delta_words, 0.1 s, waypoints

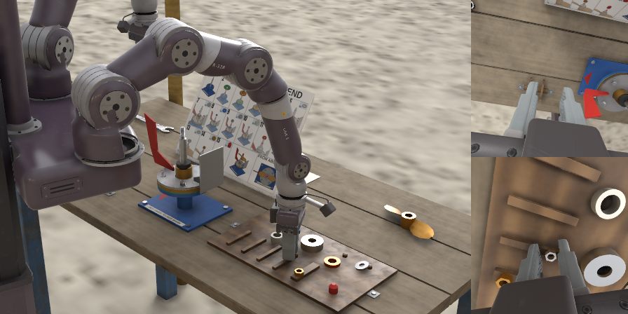R 126 924 1477, 1 100 1, 26 -1 96, 24. L -243 638 1973, 0 100 0, 71 0 -71, 30. Base. Camera 945, 0 42 91, 100 0 0

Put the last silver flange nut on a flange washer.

R up 1 cw 1 close 24 L right 0 tipaway 0 B500499500
